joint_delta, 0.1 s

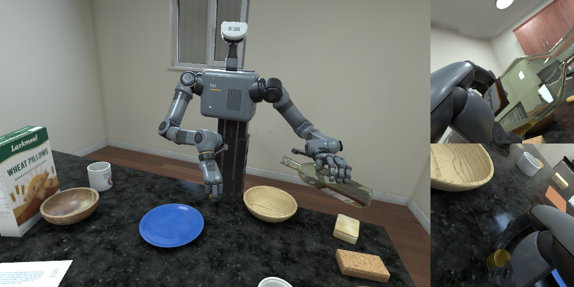R joints 36 14 -54 95 18 -69 32, 548 101 929, 0 1 -100, 82 58 1, 23, tips 16 25 123, 25 63 125, 6 65 125, -13 40 62. L joints -28 39 27 113 -144 9 -158, 521 476 1065, 79 8 -60, -56 -29 -77, 55, tips 17 -10 124, 27 -81 125, 6 -82 124, -16 -84 121. Torso joints 737. Camera 1251 315 1422, -89 -28 -36, -32 95 6

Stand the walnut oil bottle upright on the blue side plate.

R511502514524512469498485t505538485i498481493m500481492r500500497 L497497499500489490492485t503458489i500520497m500512498r499505499
